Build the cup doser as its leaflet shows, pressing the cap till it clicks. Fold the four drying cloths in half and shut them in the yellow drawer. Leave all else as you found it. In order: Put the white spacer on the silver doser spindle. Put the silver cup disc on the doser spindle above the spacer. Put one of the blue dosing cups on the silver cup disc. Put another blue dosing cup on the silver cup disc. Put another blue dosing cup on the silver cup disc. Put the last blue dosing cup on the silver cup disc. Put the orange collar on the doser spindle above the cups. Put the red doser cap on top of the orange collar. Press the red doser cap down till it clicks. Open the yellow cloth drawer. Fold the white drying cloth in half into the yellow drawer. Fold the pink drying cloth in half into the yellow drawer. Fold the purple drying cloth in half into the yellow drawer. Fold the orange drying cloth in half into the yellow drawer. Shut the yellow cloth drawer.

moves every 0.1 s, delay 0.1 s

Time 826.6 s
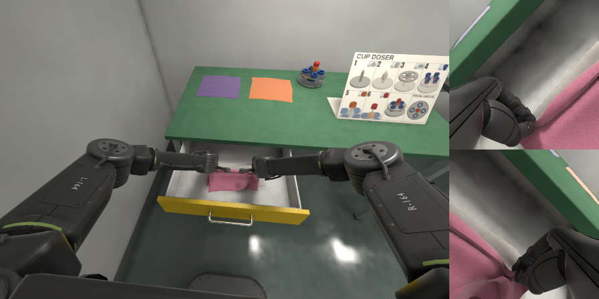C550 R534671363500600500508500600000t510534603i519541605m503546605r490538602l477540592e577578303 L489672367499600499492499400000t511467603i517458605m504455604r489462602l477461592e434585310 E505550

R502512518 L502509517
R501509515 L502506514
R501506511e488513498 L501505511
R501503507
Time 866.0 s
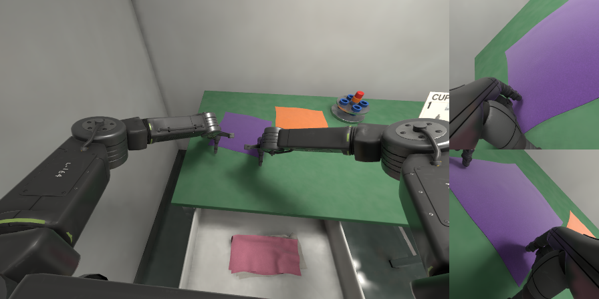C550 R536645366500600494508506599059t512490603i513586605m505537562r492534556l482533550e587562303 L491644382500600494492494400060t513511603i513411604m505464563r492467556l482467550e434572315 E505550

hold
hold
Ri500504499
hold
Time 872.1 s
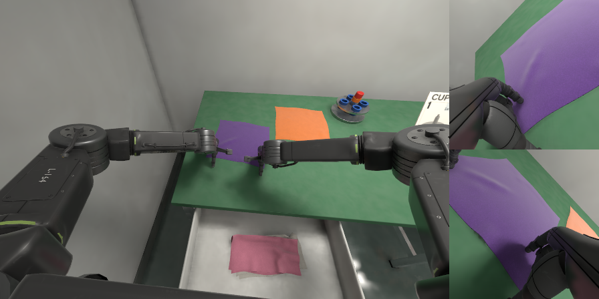C550 R536646356500600495508505600058t512489603i513584605m505537562r492534556l482533550e591563301 L489646365500600496492496400057t513511603i513418605m505464563r492467556l482467550e424574312 E505550

Li500507502
Ri500492502
hold
Li500507501
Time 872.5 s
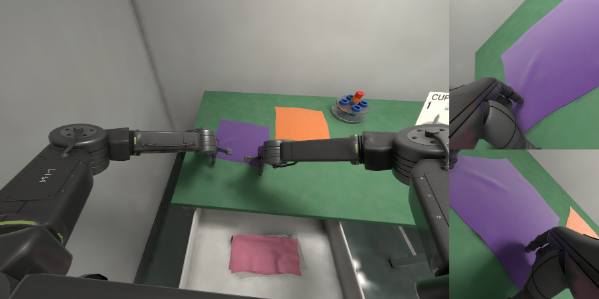C550 R536646356500600495508505600058t512489603i513584605m505537562r492534556l482533550e591563301 L490646365500600496492496400057t513511603i513417606m505464563r492467556l482467550e424574312 E505550

R500502498i501492502
Li500506501
hold
hold
hold
Ri500493501
Ri500494501 Li500507501
hold
Ri501494501
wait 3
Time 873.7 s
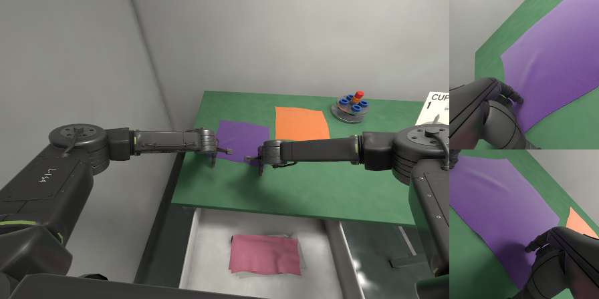C550 R536646356500600495508505600058t512489603i513584605m505537562r492534556l482533550e591563301 L490646365500600496492496400057t513511603i513417605m505464563r492467556l482467550e424574312 E505550

hold
Ri500493502
Ri500492502
Ri501492502
hold
hold
Ri501493501
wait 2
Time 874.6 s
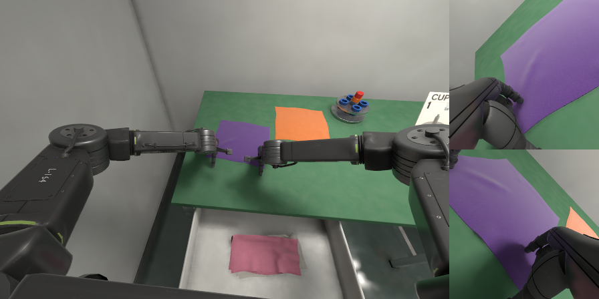C550 R536646356500600495508505600058t512489603i513583606m505537562r492534556l482533550e591563301 L489646365500600496492496400057t513511603i513417605m505464563r492467556l482467550e424574312 E505550

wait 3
Li501507502
hold
Ri500492502
hold
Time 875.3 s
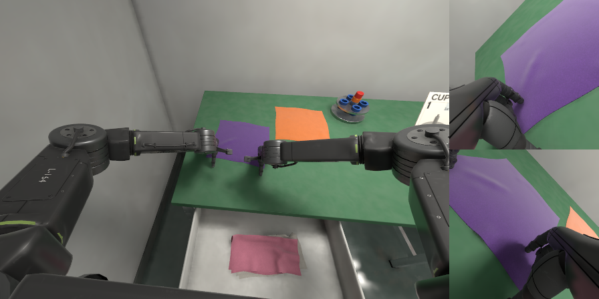C550 R536646356500600495508505600058t512489603i513584605m505537562r492534556l482533550e591563301 L489646365500600496492496400057t513511603i513418606m505464563r492467556l482467550e424574312 E505550

L499502496i500506501
R500502497 L499502494
R500502495 L499502490i500505501
R500502493i501493501 L499502486
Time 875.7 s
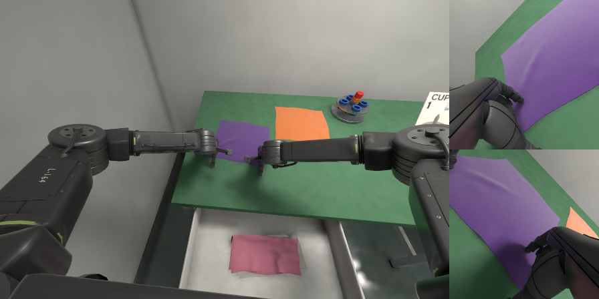C550 R536646356500600495508505600058t512489603i513583605m505537562r492534556l482533550e591563301 L489646365500600496492496400058t513511603i513416605m505464563r492467556l482467550e423574312 E505550

R499502491i501493501 L498502482i500506501
R499502489 L498502480
R499501489 L497501478
R499501489 L498501477
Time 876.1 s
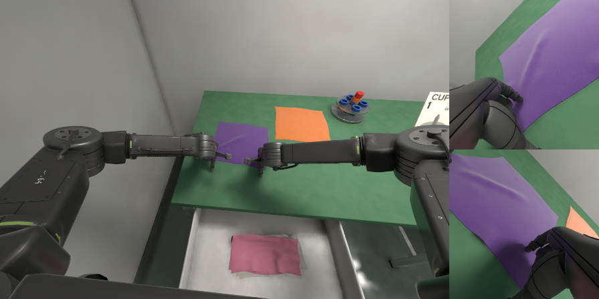C550 R535646353500600495508505600058t512489603i513584605m505537562r492534556l482533550e592563300 L489646360500600496492496400058t513511603i513415605m505464563r492467556l482467550e421574310 E505550

R499502490i501492502 L497501478
R499502490i500491502 L498501479i500507501
R500502491 L498501481
R500502492i501491502 L498502485i500507501
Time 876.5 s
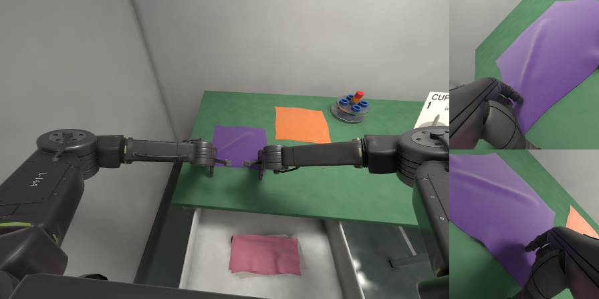C550 R535646351500600495508505600058t512489603i513584605m505537562r492534556l482533550e593563300 L488646353500600496492496400057t513511603i513417605m505464563r492467556l482467550e418575309 E505550

R500502493 L498502489
L499502492i501507502
hold
hold
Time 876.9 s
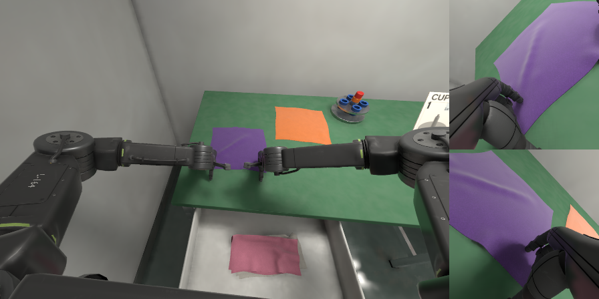C550 R535646350500600495508505600059t512489603i513585605m505537562r492534556l482533550e593563299 L488646350500600496492496400058t513511603i513416605m505464563r492467556l482467550e417576308 E505550

Ri500491502
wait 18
Li500509502
Ri500491501
L500502498
hold
Ri500492502 Li500508501
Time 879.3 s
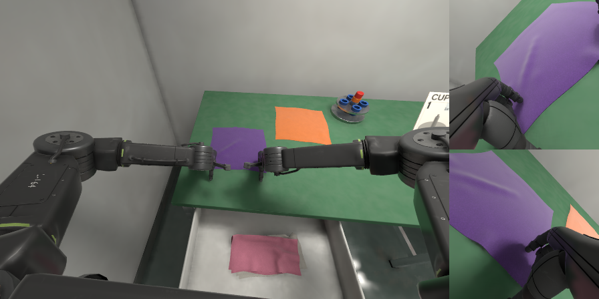C550 R535646350500600495508505600058t512489603i513584605m505537562r492534556l482533550e593563299 L488646350500600496492496400058t513511603i513416605m505464563r492467556l482467550e417576308 E505550

Ri500491502
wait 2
Li501508502
hold
Li501509502
hold
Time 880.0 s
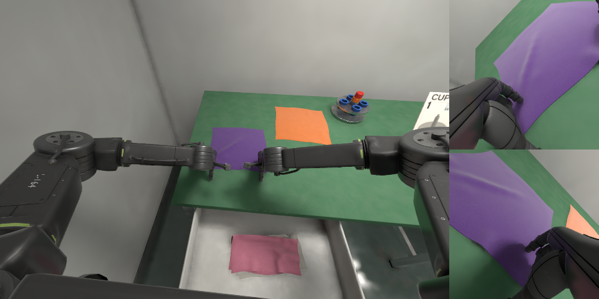C550 R535646350500600495508505600058t512489603i513584605m505537562r492534556l482533550e593563299 L488646350500600496492496400058t513511603i513416605m505464563r492467556l482467550e417576308 E505550

hold
hold
Ri501491502
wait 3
R500497499 L500497499
R500493501 L501493501498501501500
R501490505 L501490506
R501489509i500498500 L502489511i500499500
R502491516501499500500i499510498 L502492517501500500500i500490498
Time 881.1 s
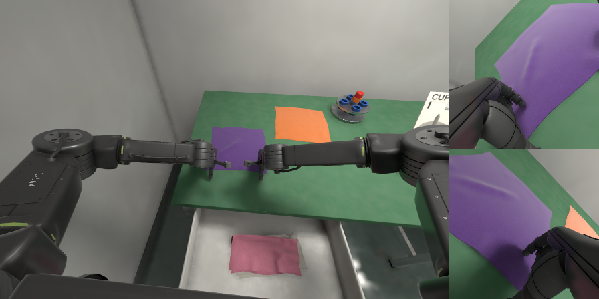C550 R535644350500600494508506600054t512489603i514576607m505537562r492534556l482533550e594562299 L488644351499600494492494400054t513511603i513424607m505464563r492467556l482467550e417575309 E505550

R502494521502499500500i499512497 L503495523502499500500i499488497
R503497526503499500500i499510498 L503497528503499500500
R503498529503499500500 L504498531503499500500i500496499e515497507
R504499531503499500500 L504498533503499499500e516497507
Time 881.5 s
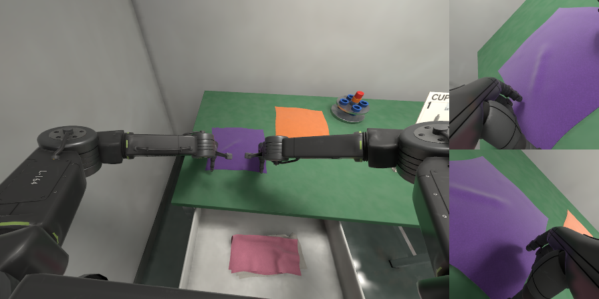C550 R536642358500600496507504600061t512489603i512589604m505537562r492534556l482533550e592561300 L489642359499600496492496400060t513511603i513412604m505464563r492467556l482467550e420574310 E505550

R505499531504499500500 L504499533504499499500i500499500
R504499531 L504499532
R504500529504500500500 L504500530504499500500
R503503526 L503503527
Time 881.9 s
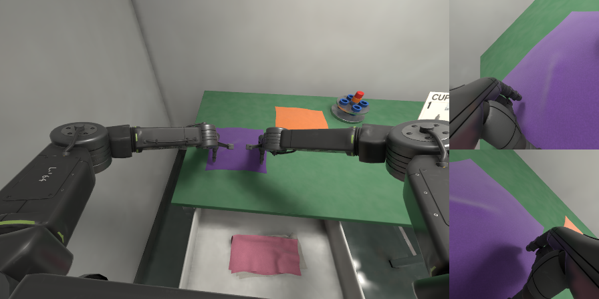C550 R537642369500600499506501600060t512490603i512587604m505537562r492534556l482533550e588562302 L490642371500600499493499400060t513511603i513411604m505464563r492467556l482467550e425573312 E505550

R503507521 L503507523
R502509516 L503509518
R502509512 L502509512
R501506507 L501506507
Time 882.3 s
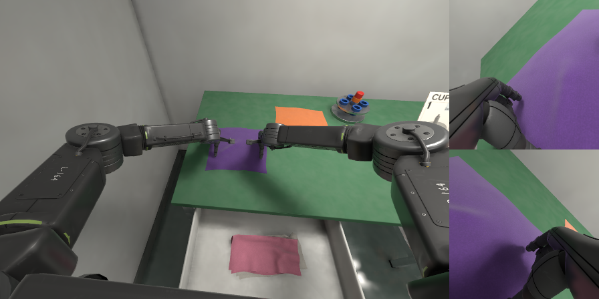C550 R538644375500600501506499600060t512490603i512587604m505537562r492534556l482533550e584564304 L491644378499600500494500400060t513511603i513411604m505464563r492467556l482467550e430575313 E505550

hold
hold
hold
hold
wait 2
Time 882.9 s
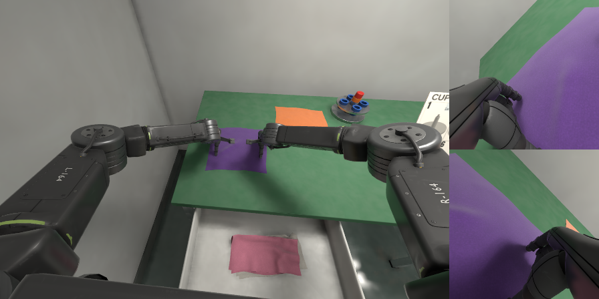C550 R538646377500600501506499600060t512490603i512587604m505537562r492534556l482533550e583566304 L491646380499600501494501400060t513511603i513411604m505464563r492467556l482467550e432576313 E505550

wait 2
R500500498 L500501498
R500502498 L500502499
R500503499 L500503499
R500503499 L500503499
R500503499 L500503499
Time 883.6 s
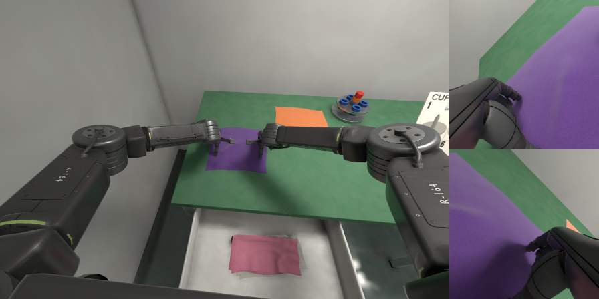C550 R538646377500600501506499600060t512489603i512587604m505537562r492534556l482533550e582566304 L491646380499600501494501400061t513511603i513411604m505464563r492467556l482467550e432576313 E505550

hold
Rt501500500i501503499
hold
Ri501503499
L500503498t500499500
hold
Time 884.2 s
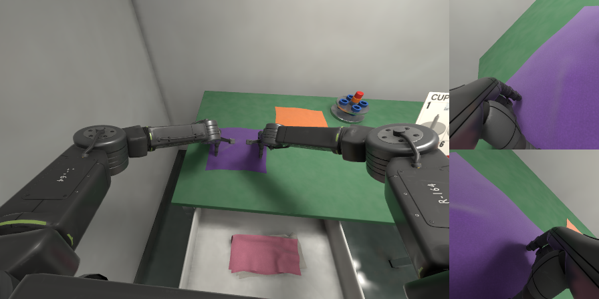C550 R538647378499600501506499600060t512490603i513588604m505537562r492534556l482533550e582566305 L491647381500600501494501400061t513511603i513411604m505464563r492467556l482467550e433576314 E505550

R500502499i500503499
hold
hold
Rt501502501i500499501 Lt501497501i501501500
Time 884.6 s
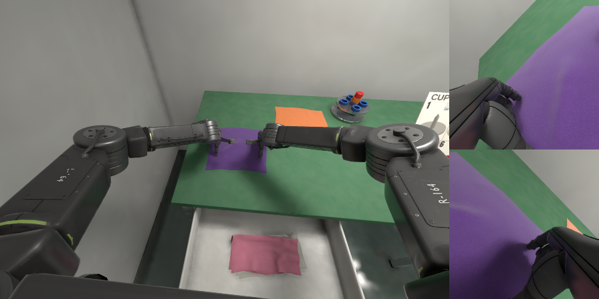C550 R538647378499600501506499600061t512490603i513591603m505537562r492534556l482533550e582566305 L492647380500600501494501400061t512511603i512411604m505464563r492467556l482467550e433577314 E505550

Rt501511502i500493502 Lt500488502i500506502
Rt501516501i500487502 Lt500482502i500512502
Ri500486501 Lt500487502i500517502
Rt501501501i500485501 Lt500498501
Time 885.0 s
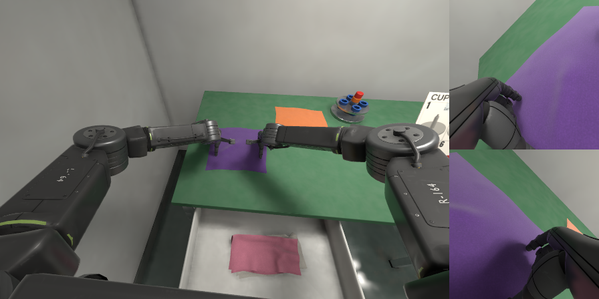C550 R538646378499600501506499600055t512493604i513585605m505537562r492534556l482533550e582566305 L492647380500600501494501400056t512507604i512413604m505464563r492467556l482467550e433576314 E505550

Ri500486500 L500503501i501513500
Rt500497500i500487500 Lt501497501i501502501
Ri500487500 Lt501486501i501509501m501500498r500500499l500500499
Ri500487500 Lt501476501i501518500m501500497r500500497l501500498
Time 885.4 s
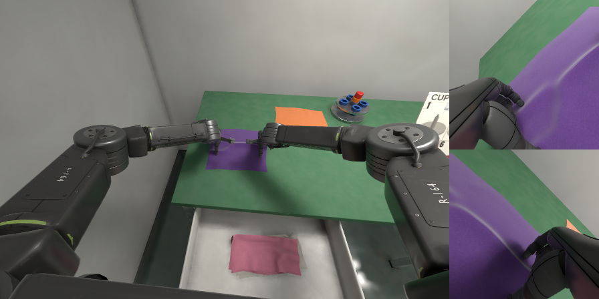C550 R538646378499600501506499600046t512495605i513570605m505537562r492534556l482533550e582566305 L492646381500600501494501400050t512507604i512423605m505464563r492467556l482467550e433576314 E505550

R500503498t501505501i501495500 Lt502472500i502524499
Rt501515502i502486498m500500498r500500498l500501498 L499503499t502474499i502522498m500500497r500500497l501500498
Rt501525501i503478495m501500497l501500498 Lt502473496i502520495m500500497l501500498
Rt501526500i502479495r500500497l501501498 L499503501t502473495i501514495r500500498l500500498
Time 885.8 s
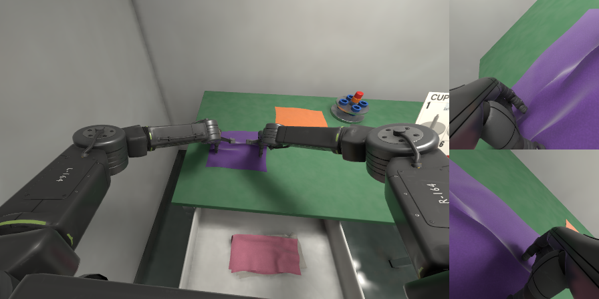C550 R538646378499600502506498600041t512497605i513564605m505537562r492534555l482533549e582566305 L492646380500600501494501400028t512494605i514442605m506464559r492467553l483467548e433576314 E505550

Rt501526498i501487496m500500497l501500498 Lt502475494i501511496m500500497r500500498l500500498
R501503502t502525497r500500498 Lt502483495i501510497r500500498l500500498
Rt502523497i500497499m500500497r500500498l500500498 L500501500t501488497i501508498m500500497r500500498
R501502501t503523496i501494499r500500498 L500502500t501487496i501509497r500499498l500499498
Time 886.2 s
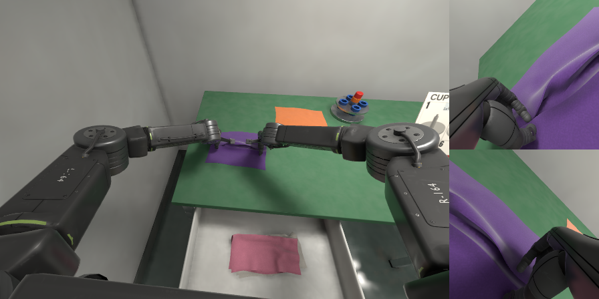C550 R538646378499600500506500600019t512508605i515543600m505537558r492534552l483533547e582566305 L492646381499600501494501400000t513471602i515456601m506464556r492467550l482467546e433577314 E505550

R501502501t502523495i501490498m500500497r500500498l500500498 Lt501491498i501506499m500499498
Rt502519495i502490498r500500498 L500503500t500494499i500503500
Rt501510497i501493499m500500498r500500498l500501498 Lt501496500i500500501m500499499r500499499l500499499
Rt500507498i500497500m500501498r500501498 Lt501497500i500499501m500499500
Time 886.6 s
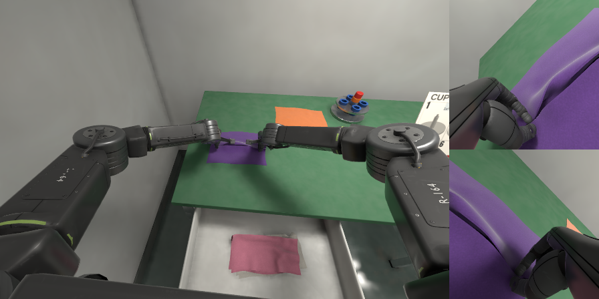C550 R538646378499600501506499600000t513525603i515537600m505537555r492534550l482533545e582566305 L492646381500600501494501400000t513470603i514457602m506463553r492466549l482466544e433576314 E505550

Rt500505499i500499501 Lt500499500m500500501r500499500l500499500
Rt500503500i500500502l500501499 Li499498501m500500503r500499501l500500502
Rt500502500i499501502m500500501r500501500l500501500 Lt500500501i499497501m500501504r500500502
Rm500500502r500501501l500500502 Lt500501501r500501503l501501503
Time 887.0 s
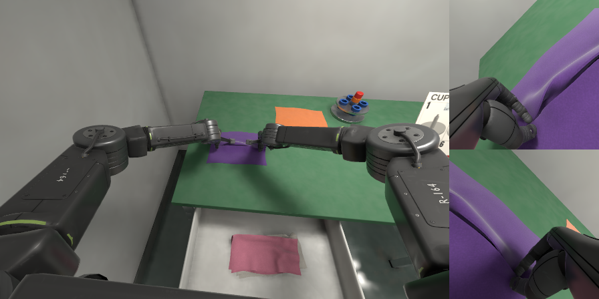C550 R538646378499600501506499600000t513525603i515538603m505538553r492535548l482535543e582566305 L492646381500600501494501400000t513471603i514456603m506463555r492465549l482466544e433576314 E505550

Rt500501500m500499503r500500502 Li499496502m500500503r500501503
Ri500501500m500499504r500500503l501499503 Lm500500503l500501502
Rt500500501r500499503 Lr500500502
Ri500502501m500500503l500499502 Ll500500502
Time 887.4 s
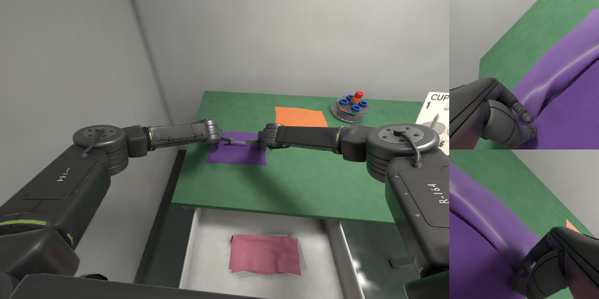C550 R538646378499600501506499600000t513525604i515538604m505537557r492535551l482534546e582566305 L492646381500600501494501400000t513471604i514455604m506463559r492466552l482467547e433576314 E505550

Rt500499500i500503501m500500502l500500501 Lt500502500i499496501m500500501
R501502500501500499500t499494501i498512503m500500503r500500502l500499502 L499504499501500500500t500508501i499489502m499500502r500500502
R501502499502500499500t500488501i498523502m500500503l500499502 L499504498502500500500t500516501i499480502l500500501
R500502498503500499500t499486501i498527501m500500503l500499502 L499504497503500500500t500518501i499477502m500500502
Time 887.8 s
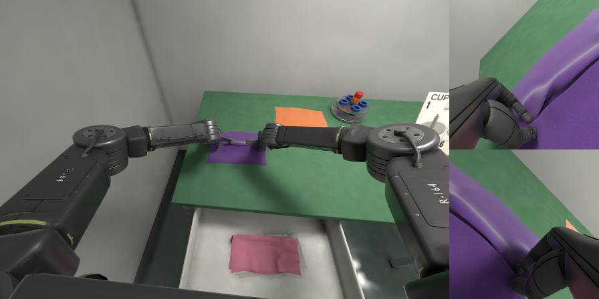C550 R538646378500600501506499600002t513524604i515541605m505536559r492534552l482534547e582566305 L492646381500600502494501400000t513472604i514455604m506463560r492466553l482467549e433576314 E505550

R500502497504500499500t499486500i498528498r500500502 L499504496504500500500t500518501i499477501r500500501l500500501
R500502496505500499500t499486500i499522497l500500501 L499504495505500500500t500517500i499479499m500500501
R500502493506499499500t500485500i500508499 L499504493505500499500t500518500i499487499
R500502491506499499500t499484500i500499501 L499504491506500499500t500519500i499499500
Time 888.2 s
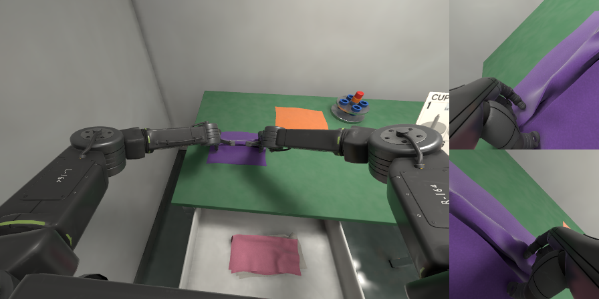C550 R538646377501600506506494600024t513518604i512573604m505536562r492534555l482533549e583566304 L492646380500600507494507400022t513480603i513428605m505463562r492466555l482467550e431577313 E505550

R499502490506500500500t499483500 L499503489505500499500t500521501i500505501
R499502489505500500500t499482500i500496501 L499503488505500500500t500523501
R499503488t499482499 L498504488504500500500t500523500
R499503487t500483499 L499504487t500523500
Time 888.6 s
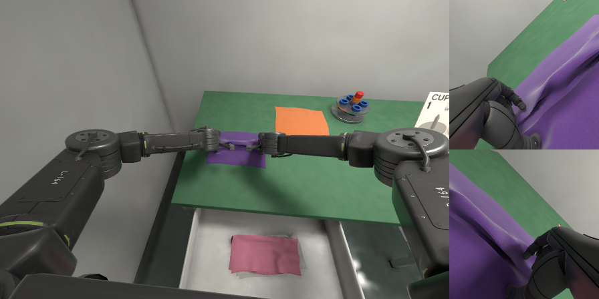C550 R538645375501599513506487599026t513514604i513569605m505536562r492534555l482533550e586567303 L491645378501599512494512401024t513484603i513431605m505463562r492466555l482467550e429578312 E505550

R499504486t500483500 L499505485t500523499i500501500
R499504483501500500500 L498505482t500523499
R499504481 L497505479t500523499
R498505478t500484500 L497505477t500508501i501506500
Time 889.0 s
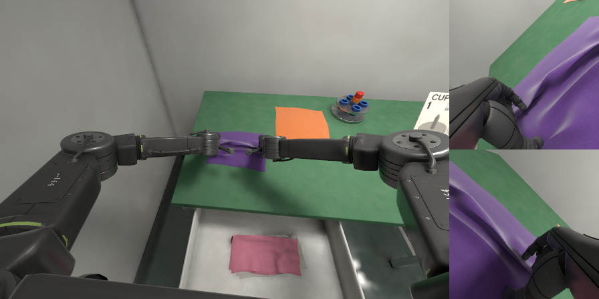C550 R538645371501599514506486599028t512512604i513568606m505536562r492534555l482533550e588567301 L491645374501599514494514401027t513487604i513432606m505463562r492466555l482467550e426579311 E505550

R498505477t500486500i500498500 L498505476t500494500i501514498m500500497r500500498l500500498
R498505477t501502500i501489499m500500499r500500499l501500499 L498506477t501484497i502522495
R498505478t502513498i502480496m500500497r500500497l501500498 L498504479t499511501i499493500m500500501r500500501l500501501
R499505481 L498502483t499520502m500500502l500500501
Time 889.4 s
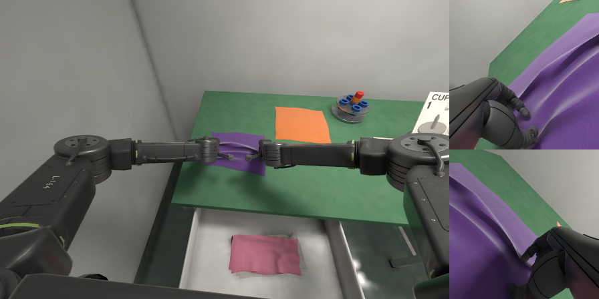C550 R537645365501599514506486599016t512520603i513561605m505536562r492534555l482533549e591567300 L491646367501599514494514401003t514472602i514449603m505463560r492466554l482467548e423580309 E505550

R499503487t500491502i499507501m500500502r500500501l500500501 L498502487t499526503l500500501
R499501492t499479503i498518503m500500502 Lt499526501
Rt499474503m500500502 L499504494t498526500i500499500
Rt500473502r500500501l500500501 Lt498527500
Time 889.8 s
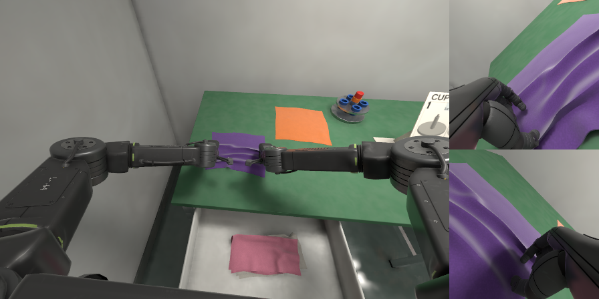C550 R537646362501599514506486599013t513525603i513565605m505536562r492534555l482533549e593568299 L490646364501599514494514401020t514480603i512431605m505463562r492466556l482467550e421580308 E505550

Rt500473501 Lt498527499
Rt500473500 Lt498526499
Rt500472499 Lt499526498
Rt500473498
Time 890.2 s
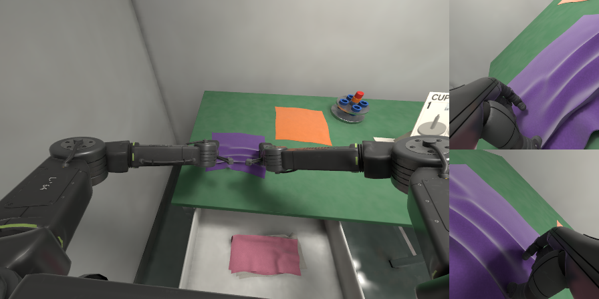C550 R537645362501599514506486599023t513517604i512569605m505536562r492534555l482533550e593568299 L490645364501599514494514401026t513487604i512431605m505463562r492466556l482467550e421580308 E505550

Rt500473498
Rt500474497 Lt500521498
Lt500520498
Rt500476497 Lt500518498
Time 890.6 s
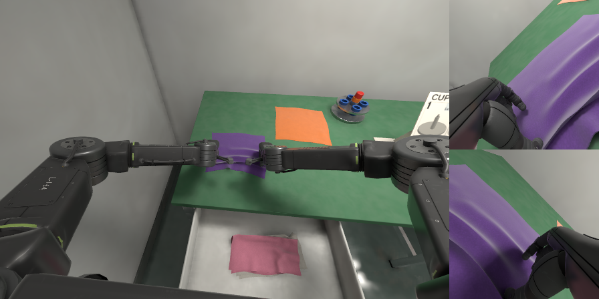C550 R537645362501599514506486599029t513510605i512569605m505536562r492534555l482533550e593568299 L490645364501599514494514401028t513489604i512431605m505463562r492466556l482467550e421580308 E505550

Lt500516498
Rt501479497 Lt501514498
Rt501481497 Lt501512499
Rt501483497
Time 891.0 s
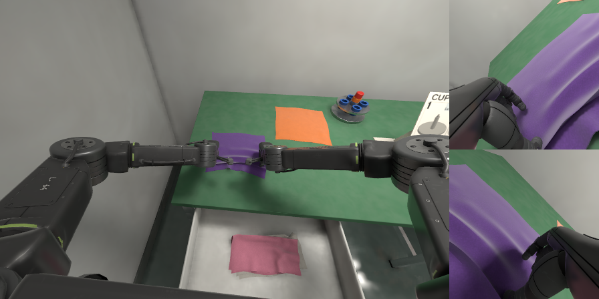C550 R537645362501599514506486599031t512509604i512569605m505536562r492534555l482533550e593567299 L490646364501599514494514401028t513488602i512431605m505463562r492466556l482467550e421580308 E505550

Rt502485497
Rt502488498
Rt502489499
hold
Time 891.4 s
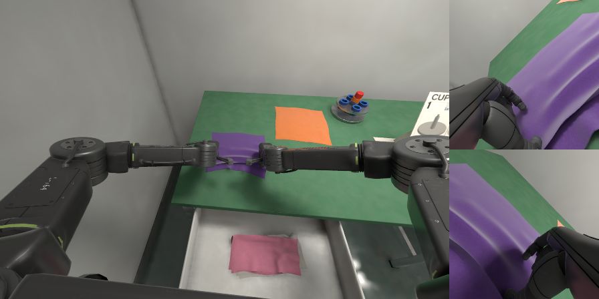C550 R537645362501599514506486599030t513509602i512569605m505536562r492534555l482533550e593568299 L490646364501599514494514401027t513488601i512431605m505463562r492466556l482467550e421580308 E505550

hold
R500500497499500500500 L500500497499500500500
R499497496498501500500 L500496497498501500500
R499491495496501500500 L500491497497501501500
R499487495496501500500t501493499 L499487497496501501500
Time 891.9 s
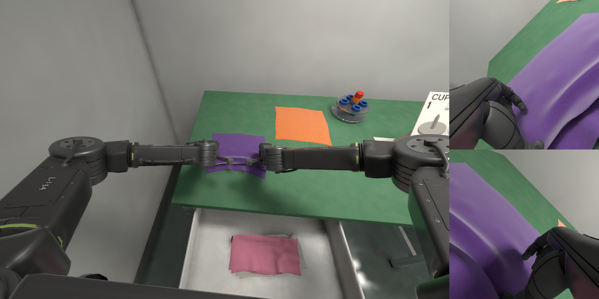C550 R537645361501599512506488599037t514503602i512569605m505536562r492534555l482533550e593567299 L490645363501599512494512401035t514495602i512431605m505463562r492466556l482467550e421580308 E505550

R500485496496501500500t499504501 L499485498496501501500t499497501
R500487496496501500500t498509502 L499487498496501500500t499491502
R500491497t498510502 L500491499t499491502
hold
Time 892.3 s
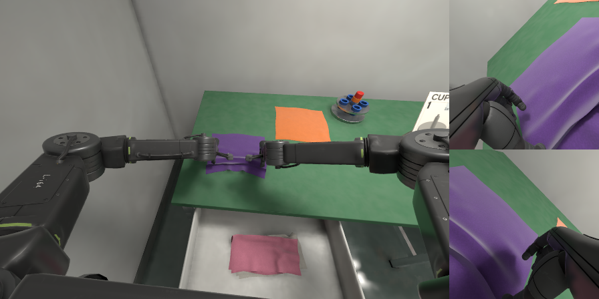C550 R537641360501600507507493599034t513505604i512569605m505536562r492534555l482533550e594564299 L490641363500600508492508401033t513493603i512431605m505463562r492466556l482467550e420577309 E505550

Lt500498501
hold
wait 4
L500501500
hold
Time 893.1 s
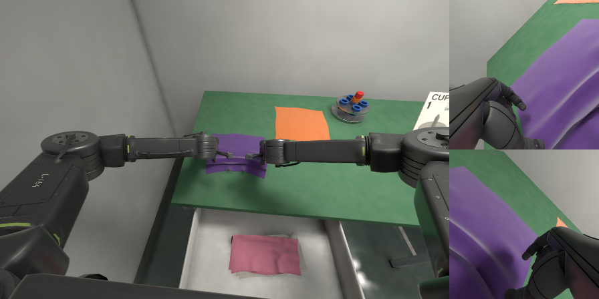C550 R537640359501600506507493600030t512510604i512569605m505536562r492534555l482533550e594563299 L490640363500600507492507401030t513490605i512431605m505463562r492466556l482467550e420577309 E505550

hold
hold
R498500495 L499499494
R495500491502500500500 L498498490501500500500
R493500486 L497499485502500500500e494498498
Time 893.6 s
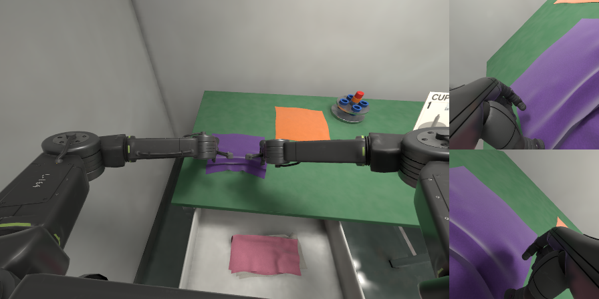C550 R537640359501600506507493600030t512510604i512569605m505536562r492534555l482533550e594563299 L490641363500600507492507401030t513490605i512431605m505463562r492466556l482467550e420577309 E505550

R492501484503501500500 L496500483503500500500e493500497
R493504484503501500500 L497502483
R494507486 L497506485
R496511489 L498510489
